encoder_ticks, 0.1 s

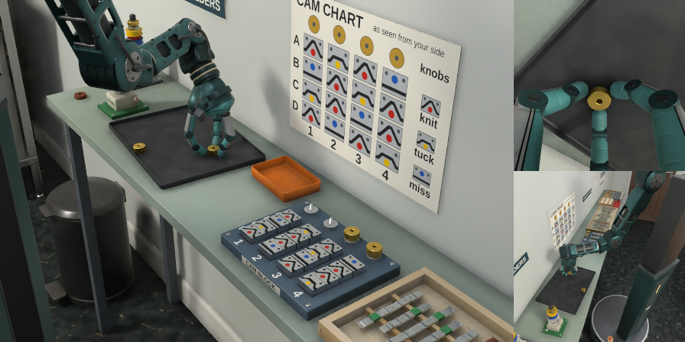R joints -71 18 71 -38 -101 -76, 266 339 22, 0 0 -100, -80 60 0, 30, tips 0 -24 153, 20 12 153, -20 12 152. Torso joints 790. Base. Camera 462 -976 729, -7 86 -50, 100 7 -1
1238,2257,2853,1612,902,1188,30,0,-24,153,20,12,153,-20,12,152,790,0,0,2048

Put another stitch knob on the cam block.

1238,2258,2850,1612,904,1190,21,0,-18,153,15,9,153,-16,10,152,790,0,0,2048
